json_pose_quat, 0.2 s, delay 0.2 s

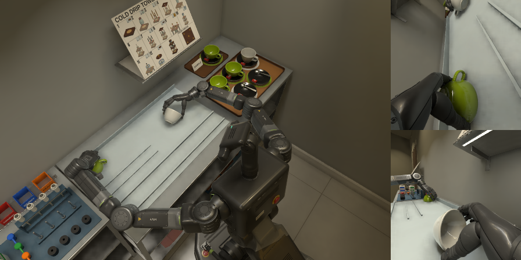R 669 -81 53, -18 74 -65, 67 58 47, 95, tips 15 -10 123, 21 105 124, 4 95 125, -12 94 122, -28 92 108. L 688 432 23, 25 15 -96, -52 86 0, 95, tips 15 9 124, 21 -104 125, 4 -99 125, -12 -98 122, -28 -106 101. Base. Camera -156 489 1284, 43 -39 -81, -66 -75 0
{"right": {"position": [0.669, -0.081, 0.053], "rotation": [0.227, -0.298, -0.859, -0.350], "gripper": 0.095, "thumb": [0.015, -0.010, 0.123], "index": [0.021, 0.105, 0.124], "middle": [0.004, 0.095, 0.125], "ring": [-0.012, 0.094, 0.122], "little": [-0.028, 0.092, 0.108]}, "left": {"position": [0.688, 0.432, 0.023], "rotation": [0.144, -0.266, 0.952, 0.039], "gripper": 0.095, "thumb": [0.015, 0.009, 0.124], "index": [0.021, -0.104, 0.125], "middle": [0.004, -0.099, 0.125], "ring": [-0.012, -0.098, 0.122], "little": [-0.028, -0.106, 0.101]}, "base": [0.000, 0.000, 0.000]}

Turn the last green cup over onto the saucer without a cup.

{"right": {"position": [0.670, -0.081, 0.066], "gripper": 0.078, "thumb": [0.016, 0.026, 0.126], "index": [0.021, 0.087, 0.128], "middle": [0.004, 0.082, 0.124], "ring": [-0.013, 0.092, 0.122], "little": [-0.028, 0.094, 0.107]}, "left": {"position": [0.682, 0.431, 0.033], "rotation": [0.144, -0.266, 0.952, 0.040], "gripper": 0.080, "thumb": [0.016, -0.018, 0.127], "index": [0.020, -0.090, 0.128], "middle": [0.004, -0.090, 0.125]}}
